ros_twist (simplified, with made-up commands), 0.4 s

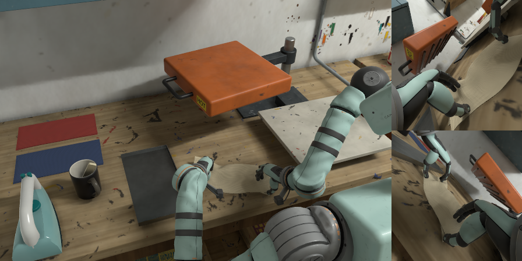R 404 120 20, 29 5 -96, 94 17 29, 39, tips 13 14 104, 18 65 105, 3 66 105. L 493 270 23, 32 -20 -93, -78 50 -38, 40, tips 12 -13 104, 18 -66 106, 3 -66 105. Camera -271 556 832, 75 -24 -61, -32 -95 -1

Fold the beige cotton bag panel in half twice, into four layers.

right_twist: {linear: {x: 0.009, y: -0.023, z: 0.000}, angular: {x: 0.00, y: 0.00, z: 0.00}}
right_gripper: {position: 0.041}
right_thumb: {thumb_x: 0.001, thumb_y: -0.002, thumb_z: 0.002}
right_index: {index_x: 0.000, index_y: 0.000, index_z: 0.000}
right_middle: {middle_x: 0.000, middle_y: 0.000, middle_z: 0.000}
left_twist: {linear: {x: 0.000, y: 0.000, z: 0.000}, angular: {x: 0.00, y: 0.00, z: 0.00}}
left_gripper: {position: 0.047}
left_thumb: {thumb_x: 0.000, thumb_y: 0.000, thumb_z: 0.000}
left_index: {index_x: 0.000, index_y: 0.000, index_z: 0.000}
left_middle: {middle_x: 0.000, middle_y: 0.000, middle_z: 0.000}
